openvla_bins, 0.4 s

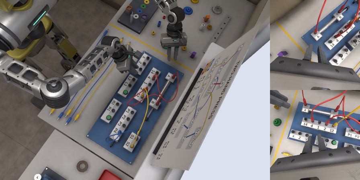R 2 -93 1135, 46 40 79, -9 91 -41, 19. L 176 -152 1187, 2 76 65, -100 8 -6, 19. Base. Camera 1163, 8 -32 -94

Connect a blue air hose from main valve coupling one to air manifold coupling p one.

80 133 108 112 74 114 43 102 95 123 175 145 144 43 128 128 128
